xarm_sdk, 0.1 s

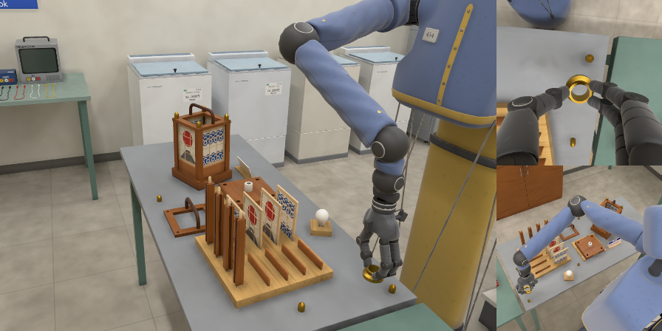R 587 281 884, 1 5 -100, 8 100 5, 31, tips 0 -28 176, 15 26 177, -15 26 177. Base. Camera 1362 958 1620, -43 -80 -42, -89 46 4
arm.set_servo_cartesian([586.9, 281.4, 884.4, 177.0, 0.1, 175.5])
arm.set_gripper_position(174)
arm.move_thumb(0.0, -27.6, 175.6)
arm.move_index(15.2, 26.1, 177.2)
arm.move_middle(-15.2, 26.0, 177.1)
base.move(0.0, 0.0, 0.0)

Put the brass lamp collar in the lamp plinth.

arm.set_servo_cartesian([584.6, 257.4, 934.3, 177.5, -0.1, 174.5])
arm.set_gripper_position(90)
arm.move_thumb(0.0, -10.2, 169.7)
arm.move_index(15.2, 13.0, 173.4)
arm.move_middle(-15.2, 13.8, 174.1)
base.move(0.0, 0.2, 0.0)
